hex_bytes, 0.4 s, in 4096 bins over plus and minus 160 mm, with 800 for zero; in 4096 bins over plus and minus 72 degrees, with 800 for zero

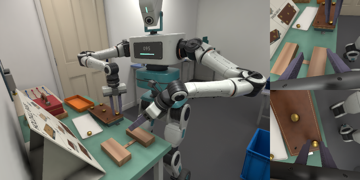R -135 414 767, 0 100 0, 95 0 30, 30. L -20 379 588, -61 71 35, 49 0 87, 76. Base. Camera 1281, -2 34 94, 100 7 0

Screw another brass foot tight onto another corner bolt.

8008008007FF80579BE0F800800800800800800671800800800
